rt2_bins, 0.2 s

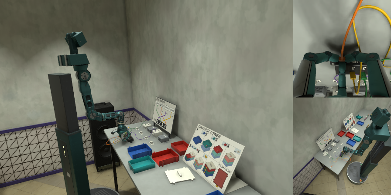R 336 -148 19, 19 -9 -98, 80 59 10, 11, tips 0 -16 136, 13 8 136, -9 5 134. Base. Camera -775 -1511 825, 71 67 -23, 68 -73 -6

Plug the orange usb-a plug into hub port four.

0 130 127 131 128 128 128 255 128 128 128 128 128 128 128 128 128 128 128 128
